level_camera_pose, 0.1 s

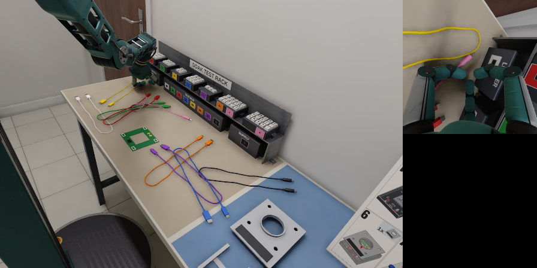R -213 531 1094, 13 80 58, 75 -46 47, 17, tips 0 -16 136, 15 8 137, -15 8 137. Base. Camera 554, 6 60 80, 100 -9 0
R447633524513580558575454547017t500500500i500500500m500500500 B500500500

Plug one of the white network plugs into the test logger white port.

R447635524515580558575452546017
